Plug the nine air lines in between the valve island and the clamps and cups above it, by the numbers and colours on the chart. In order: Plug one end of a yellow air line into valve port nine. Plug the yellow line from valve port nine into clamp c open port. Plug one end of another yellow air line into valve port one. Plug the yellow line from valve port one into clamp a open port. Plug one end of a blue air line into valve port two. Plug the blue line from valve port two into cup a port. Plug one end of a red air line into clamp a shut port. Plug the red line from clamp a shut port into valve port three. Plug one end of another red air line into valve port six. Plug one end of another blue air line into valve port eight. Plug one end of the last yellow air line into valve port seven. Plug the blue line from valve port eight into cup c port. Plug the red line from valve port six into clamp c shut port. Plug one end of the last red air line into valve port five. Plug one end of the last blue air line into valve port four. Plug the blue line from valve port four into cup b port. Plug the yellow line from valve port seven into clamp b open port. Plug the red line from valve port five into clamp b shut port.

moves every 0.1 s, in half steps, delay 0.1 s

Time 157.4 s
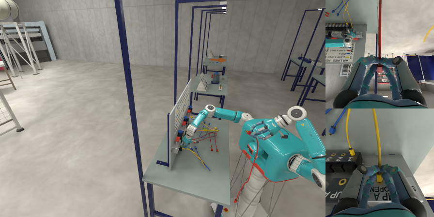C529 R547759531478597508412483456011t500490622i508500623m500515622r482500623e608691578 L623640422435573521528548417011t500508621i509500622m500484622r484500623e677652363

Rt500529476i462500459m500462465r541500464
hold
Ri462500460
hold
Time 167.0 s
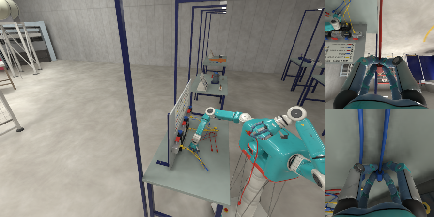C529 R576807570492597523411483542020t500486622i517500622m500519624r481500624e619710600 L623640422435573521528548417011t500508620i509500622m500483623r484500623e677651363

Rt500504500i496500500m500501499
Rt500504500i496500500
Rt500504500i496500500
Ri496500500
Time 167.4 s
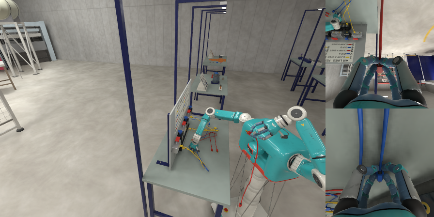C529 R576807570492597523411483542017t500490623i513500623m500520623r480500624e619711600 L623640422435573521528548417011t500508620i509500622m500483623r484500623e677651363

Rt500499500i496500500
Ri495500500
Rt500503499i496500498m500496499r506500498
R503502504t500506497i492500495m500491496r510500495
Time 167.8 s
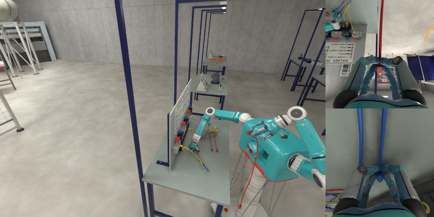C529 R576807570492597523411483542017t500490623i511500623m500521623r481500624e619711600 L623640422435573521528548417011t500508620i509500622m500483623r484500623e677651363

R503498504
R503488504i492500496m500492497r509500496
R501474503i492500496m500492497
R500458500t500507497i490500495m500491496r510500496
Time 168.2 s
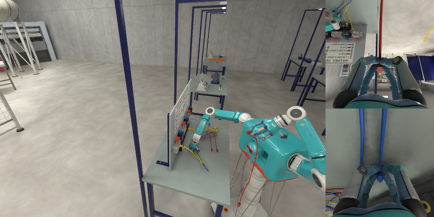C529 R576806571492597523411483542015t500491622i511500623m500519622r483500622e619710600 L622640422435573521528548417011t500508620i509500622m500483623r484500623e677651363

R503452499t500508496i489500494m500489495r511500495
R502464501i488500493m500488494r513500494
Rt500509495i487500492m500487494r514500493
Rt500510495i486500492m500486493r515500493
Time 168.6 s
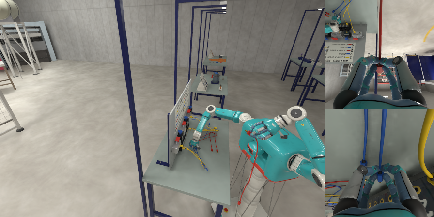C529 R576799571492597523411483542014t500491622i511500623m500519622r483500622e621705602 L623640422435573521528548417011t500508620i509500622m500483623r484500623e677651363

Rt500511494i484500491m500484492r516500492
Rt500512494i483500490m500483492r517500491
Rt500513493i482500489m500482491r518500490
Rt500513492i481500488m500481490r519500489
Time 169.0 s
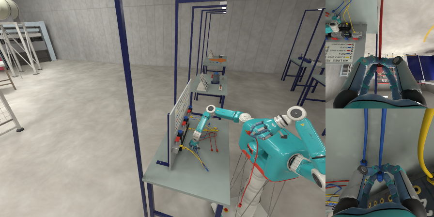C529 R576799571492597523411483542014t500491623i510500623m500519623r484500622e621705602 L622640422435573521528548417011t500508620i509500622m500483623r484500623e677651363

Rt500514491i480500487m500480489r521500488
Rt500515491i479500486m500478488r522500488
Rt500516490i478500485m500477487r523500487
R501494498500496500500t500517489i477500483m500476486r524500485
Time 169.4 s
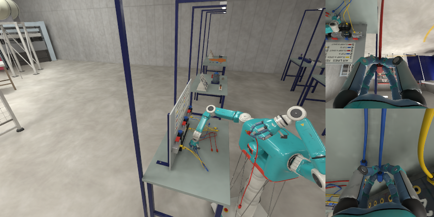C529 R576799571492597523411483542014t500491622i510500622m500518622r484500622e621705602 L622640422435573521528548417011t500508620i509500622m500483623r484500623e677651363

R501490498500486500500i476500483m500475485r525500484e501488503
R501480498500470500500t500518488i475500481m500474484r526500483e505482507
R499472497500452500500t500519487i474500480m500473483r527500482e511474514
R496464494499438502500i473500479m500472482r528500481
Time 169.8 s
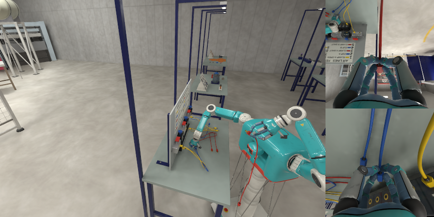C529 R576796570489597522405483527014t500491622i510500622m500518622r484500622e621704603 L622640422435573521528548417011t500508620i509500622m500483623r484500623e677652363

R498466490502430501500t500520486i472500478m500471481r529500480
R492470489502432501500t500521485i472500477m500470480r530500479
R488486489502436501500i471500477
R480498490500450500500
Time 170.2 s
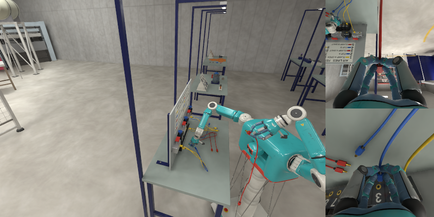C529 R573790568478597512405482473013t500491622i509500622m500518622r484500622e624698607 L623640422435573521528548417011t500508620i509500622m500483623r484500623e677652364

R472510497500468500500
R471514503500484500500
R478510504
R487502504500498500500
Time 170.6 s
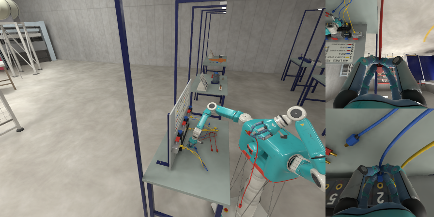C529 R568793568477597509411482459013t500491622i509500622m500518622r484500622e623700606 L622640422435573521528548417011t500508620i509500622m500483623r484500623e677652364

hold
hold
hold
R496496503
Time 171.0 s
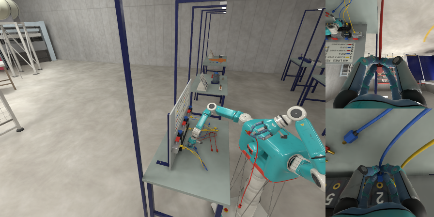C529 R567793568477597508411483458013t500491622i509500622m500518622r484500622e623700605 L622640422435573521528548417011t500508620i509500622m500483623r484500623e677652364

R492496507499500497500
R484496510498500495500
R481496511498498495500
R481496511
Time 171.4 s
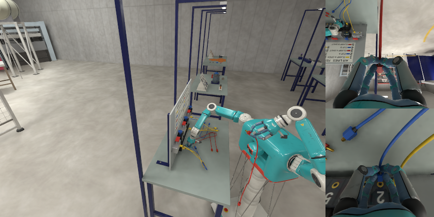C529 R564793569479598508411484458013t500491622i509500622m500518622r484500622e622701604 L622640422435573521528548417011t500508620i509500622m500483623r484500623e677652364

R482496509
R487498504e495498493
R491498504e495496493
Rt500524482i469500473m500467476r533500475
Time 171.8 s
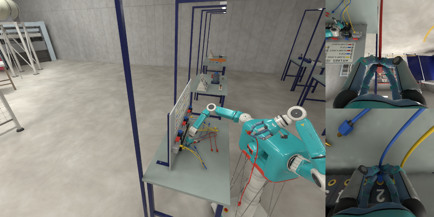C529 R561793570480598507411485457013t500491622i509500622m500518622r484500622e621701603 L623640422435573521528548417011t500508620i509500622m500483623r484500623e677652364

R494498504t500526479i466500468m500464471r536500470
Rt500529476i464500464m500461467r539500466
hold
hold
